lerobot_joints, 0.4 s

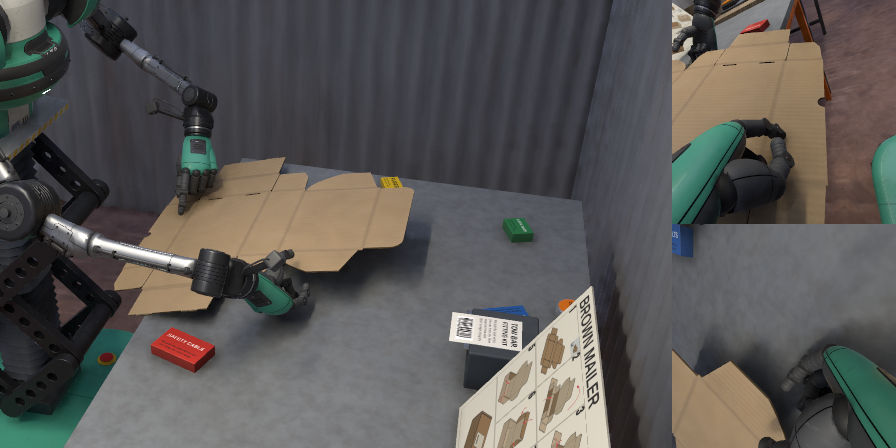R joints 38 22 -11 55 76 -65 67, 634 -186 844, 19 98 -8, 48 -17 -86, 33, tips 15 14 124, 16 80 125, 6 44 74, -10 40 66, -21 39 59. L joints -2 51 -25 116 75 -54 -39, 313 133 766, -15 -16 -98, -42 90 -8, 0, tips 33 -78 94, 29 -111 121, 6 -40 64, -10 -38 59, -22 -38 54. Torso joints 281. Base. Camera 899 -1416 1727, -14 84 -53, 98 18 4
{"right_j1.pos": 38.3, "right_j2.pos": 21.6, "right_j3.pos": -11.1, "right_j4.pos": 54.7, "right_j5.pos": 75.8, "right_j6.pos": -64.6, "right_j7.pos": 66.8, "right_grip.pos": 35, "right_thumb_x.pos": 15.3, "right_thumb_y.pos": 13.5, "right_thumb_z.pos": 124.1, "right_index_x.pos": 15.5, "right_index_y.pos": 80.0, "right_index_z.pos": 125.1, "right_middle_x.pos": 6.2, "right_middle_y.pos": 43.6, "right_middle_z.pos": 74.2, "right_ring_x.pos": -9.7, "right_ring_y.pos": 40.1, "right_ring_z.pos": 66.3, "right_little_x.pos": -21.2, "right_little_y.pos": 39.1, "right_little_z.pos": 59.5, "left_j1.pos": -2.1, "left_j2.pos": 50.5, "left_j3.pos": -25.0, "left_j4.pos": 116.2, "left_j5.pos": 75.1, "left_j6.pos": -54.4, "left_j7.pos": -38.9, "left_grip.pos": 0, "left_thumb_x.pos": 32.7, "left_thumb_y.pos": -78.4, "left_thumb_z.pos": 94.0, "left_index_x.pos": 29.1, "left_index_y.pos": -110.6, "left_index_z.pos": 121.0, "left_middle_x.pos": 5.6, "left_middle_y.pos": -39.8, "left_middle_z.pos": 64.4, "left_ring_x.pos": -9.6, "left_ring_y.pos": -37.6, "left_ring_z.pos": 58.9, "left_little_x.pos": -22.0, "left_little_y.pos": -37.5, "left_little_z.pos": 54.4, "t1.pos": 280.6, "forward.pos": 0.0, "left.pos": 0.0, "turn_left.pos": 0.0}

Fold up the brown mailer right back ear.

{"right_j1.pos": 39.2, "right_j2.pos": 19.5, "right_j3.pos": -12.8, "right_j4.pos": 56.7, "right_j5.pos": 73.1, "right_j6.pos": -62.9, "right_j7.pos": 71.1, "right_grip.pos": 35, "right_thumb_x.pos": 15.3, "right_thumb_y.pos": 13.8, "right_thumb_z.pos": 124.2, "right_index_x.pos": 15.5, "right_index_y.pos": 80.2, "right_index_z.pos": 125.1, "right_middle_x.pos": 6.2, "right_middle_y.pos": 43.9, "right_middle_z.pos": 74.5, "right_ring_x.pos": -9.8, "right_ring_y.pos": 40.5, "right_ring_z.pos": 66.1, "right_little_x.pos": -20.6, "right_little_y.pos": 39.1, "right_little_z.pos": 59.4, "left_j1.pos": -2.0, "left_j2.pos": 50.5, "left_j3.pos": -25.1, "left_j4.pos": 116.2, "left_j5.pos": 74.7, "left_j6.pos": -54.5, "left_j7.pos": -38.6, "left_grip.pos": 0, "left_thumb_x.pos": 32.5, "left_thumb_y.pos": -78.4, "left_thumb_z.pos": 94.9, "left_index_x.pos": 28.1, "left_index_y.pos": -107.6, "left_index_z.pos": 123.0, "left_middle_x.pos": 5.6, "left_middle_y.pos": -39.9, "left_middle_z.pos": 64.3, "left_ring_x.pos": -9.6, "left_ring_y.pos": -37.6, "left_ring_z.pos": 58.9, "left_little_x.pos": -21.9, "left_little_y.pos": -37.5, "left_little_z.pos": 54.3, "t1.pos": 280.5, "forward.pos": -0.1, "left.pos": 0.1, "turn_left.pos": 0.0}
